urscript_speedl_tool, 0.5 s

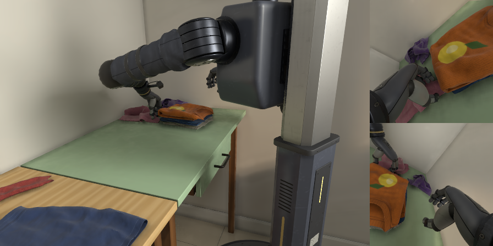R 136 249 1304, -17 97 20, -63 -26 73, 45, tips 15 17 124, 21 77 125, 4 77 125, -13 77 122, -28 79 109. L -159 367 1263, 0 100 0, -40 0 -91, 37, tips 15 -21 125, 21 -72 125, 4 -73 125, -13 -73 122, -27 -75 109. Base. Camera 1201, -1 31 95, 100 4 0

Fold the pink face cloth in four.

speedl(in_tool([0.000, 0.000, 0.000, 0.00, 0.00, 0.00]), a=5) # right
rq_move(135) # right
set_thumb([0.000, 0.000, 0.000]) # right
set_index([0.000, 0.000, 0.000]) # right
set_middle([0.000, 0.000, 0.000]) # right
set_ring([0.000, 0.000, 0.000]) # right
set_little([0.000, 0.000, 0.000]) # right
speedl(in_tool([0.001, -0.001, 0.037, 0.00, 0.00, 0.00]), a=5) # left
rq_move(156) # left
set_thumb([0.000, 0.000, 0.000]) # left
set_index([0.000, 0.000, 0.000]) # left
set_middle([0.000, 0.000, 0.000]) # left
set_ring([0.002, -0.002, 0.000]) # left
set_little([0.000, 0.000, 0.000]) # left
set_base([0.000, 0.000, 0.000])
